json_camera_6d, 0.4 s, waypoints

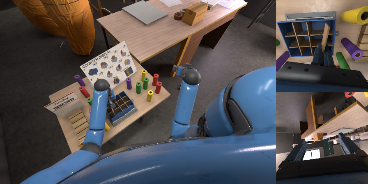R 281 -147 743, 17 -37 92, -98 -18 11, 94. L -188 81 804, 0 51 86, -92 34 -20, 7. Base. Camera 1755, 0 -51 -86
{"right": {"position": [0.281, -0.147, 0.743], "rotation": [-0.120, 0.914, 0.388, -0.979, -0.175, 0.109], "gripper": 0.094}, "left": {"position": [-0.188, 0.081, 0.804], "rotation": [0.398, 0.792, -0.464, -0.918, 0.343, -0.202], "gripper": 0.007}, "base": [0.000, 0.000, 0.000]}

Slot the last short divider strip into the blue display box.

{"right": {"position": [0.281, -0.147, 0.742], "rotation": [-0.120, 0.914, 0.388, -0.979, -0.175, 0.109], "gripper": 0.094}, "left": {"position": [-0.187, 0.092, 0.817], "rotation": [0.422, 0.780, -0.463, -0.907, 0.362, -0.216], "gripper": 0.000}, "base": [0.000, 0.000, 0.000]}
